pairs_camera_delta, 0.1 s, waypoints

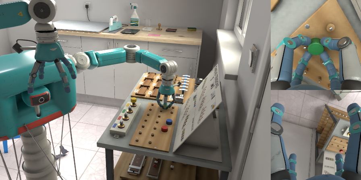R -249 -24 737, -2 91 42, 67 -31 68, 126, tips 0 -73 123, 72 0 123, 0 72 123, -72 0 123. L 161 83 1306, -3 91 42, 98 10 -16, 27, tips 0 20 123, 21 0 123, 0 -20 123, -19 0 123. Base. Camera 1450, 2 -91 -42

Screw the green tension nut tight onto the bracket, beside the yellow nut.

R: position x=+0 y=+0 z=+0 | L: position x=+0 y=-2 z=-1 rotation rx=-0.1 ry=+0.2 rz=+0.0 grip=-4 thumb thumb_x=+0 thumb_y=-1 thumb_z=+0 index index_x=-2 index_y=+0 index_z=+0 middle middle_x=+0 middle_y=+2 middle_z=+0 ring ring_x=+2 ring_y=+0 ring_z=-1 | base forward=-1 left=+0 turn_left=+0.0
